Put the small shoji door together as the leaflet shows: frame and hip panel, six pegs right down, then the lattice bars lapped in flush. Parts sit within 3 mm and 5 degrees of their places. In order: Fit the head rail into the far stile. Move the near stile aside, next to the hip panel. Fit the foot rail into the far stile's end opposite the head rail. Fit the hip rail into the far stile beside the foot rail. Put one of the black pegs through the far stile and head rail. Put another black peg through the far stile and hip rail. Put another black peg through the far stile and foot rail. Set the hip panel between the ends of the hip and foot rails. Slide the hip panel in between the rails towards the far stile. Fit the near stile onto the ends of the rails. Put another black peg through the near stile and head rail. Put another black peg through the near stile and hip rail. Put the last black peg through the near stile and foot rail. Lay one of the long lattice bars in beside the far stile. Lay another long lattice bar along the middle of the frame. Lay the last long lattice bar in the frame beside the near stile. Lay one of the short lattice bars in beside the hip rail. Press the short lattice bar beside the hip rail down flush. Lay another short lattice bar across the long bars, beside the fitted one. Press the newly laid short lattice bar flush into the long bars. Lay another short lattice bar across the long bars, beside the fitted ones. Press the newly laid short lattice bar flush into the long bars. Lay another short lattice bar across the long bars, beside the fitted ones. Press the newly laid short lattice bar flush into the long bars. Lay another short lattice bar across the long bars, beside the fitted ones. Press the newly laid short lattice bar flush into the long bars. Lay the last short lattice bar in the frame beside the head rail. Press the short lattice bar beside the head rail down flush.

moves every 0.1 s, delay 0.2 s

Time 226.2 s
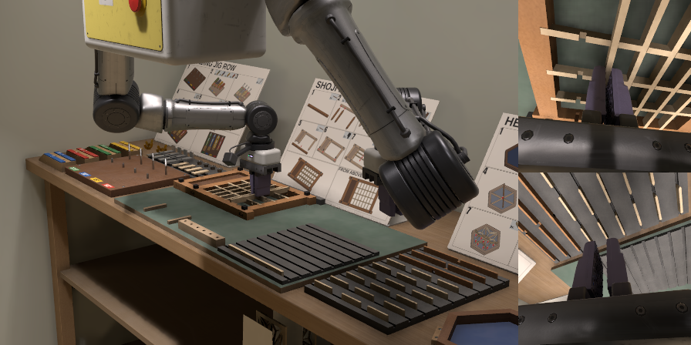C517 R561620571500600501407500464009e557581490 L504648689500600499442500581004e425590672

L498501498
L500500497
L503500499
L504500501
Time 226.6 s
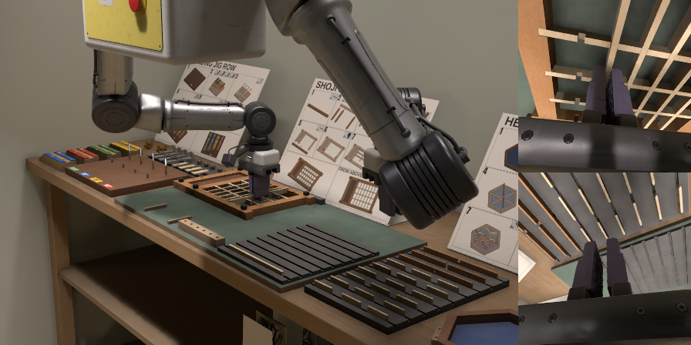C517 R561620571500600501407500464009e557581490 L503648689500600499441501581004e424590672

L503500502
L501500502
hold
hold
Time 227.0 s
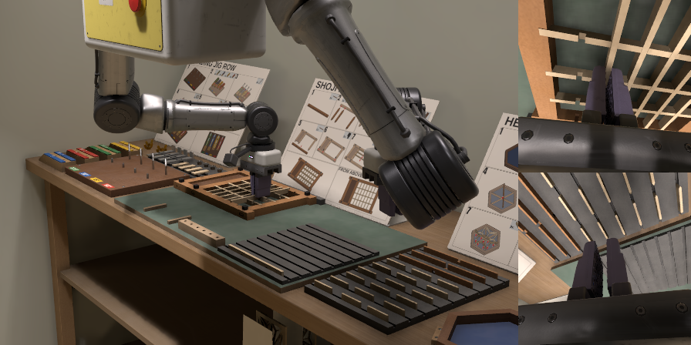C517 R561620571500600501407500464009e557581490 L504648689500600499441501581004e425590672

L500500502500500500510
L500500502500500500509
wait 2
L500500501
hold
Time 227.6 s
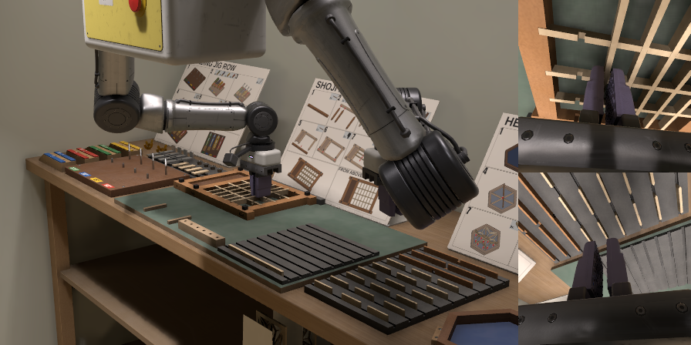C517 R561620571500600501407500464009e557581490 L504648690500600499441501581013e425590672

L500497498501500500500
L500493497
L501492495
L503496493
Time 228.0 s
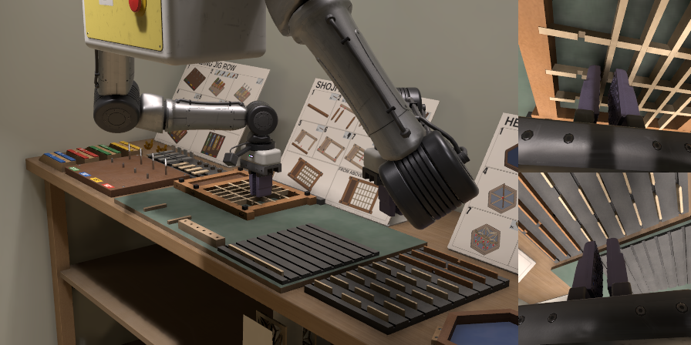C517 R561620571500600501407500464009e557581490 L504647689500600500441500581013e425590672

L505501493
L504506496
L502507499
L501506501
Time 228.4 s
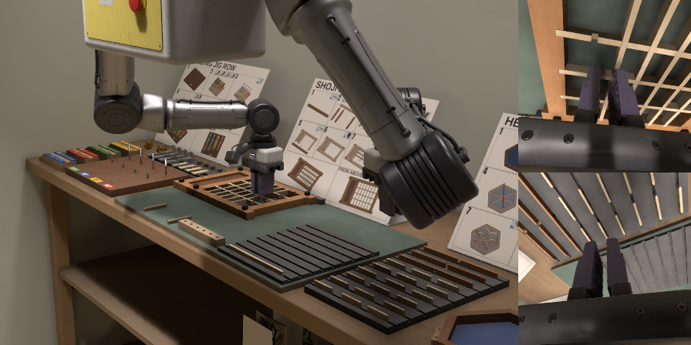C517 R561620571500600501407500464009e557581490 L506647687500600500441500581013e426590671

L501504501
L501502501
hold
hold
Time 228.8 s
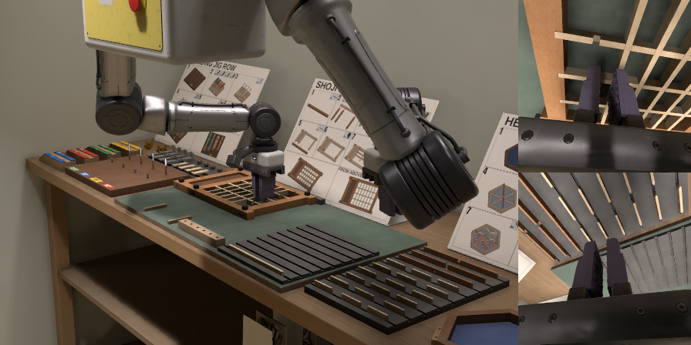C517 R561620571500600501407500464009e557581490 L506648687500600500441500581013e426591671

L501497500
L501492499500501500500
L500485494500503500500
L498483486500507500504
L498486474500512500500
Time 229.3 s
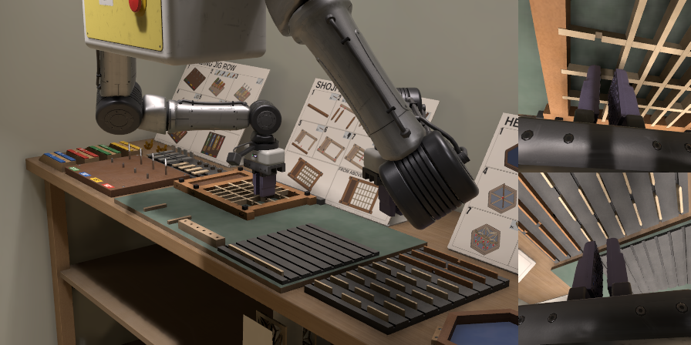C517 R561620571500600501407500464009e557581490 L506645686500600500443500582013e426590672

L497490464500517500500
L497492458500519500500
L496493457500520500500
L497494458500520500500
